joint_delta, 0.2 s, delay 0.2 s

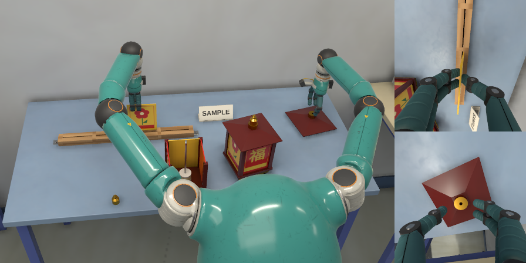R joints 117 65 -86 51 103 -90 20, 658 -375 80, 0 0 -100, 99 -14 0, 48, tips 0 -33 146, 12 32 146, -12 32 146. L joints 134 67 -101 60 -67 92 18, 635 335 162, 0 0 -100, 100 -1 0, 0, tips 0 8 145, 12 -6 146, -12 -6 146. Torso joints 361. Base. Camera -668 324 1241, 72 -12 -68, -14 -99 3

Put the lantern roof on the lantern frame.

R501501500500500499500501t500500500i500500500m500500500 L602586498649514563585500t500477486i500519490m500518491 B500500500
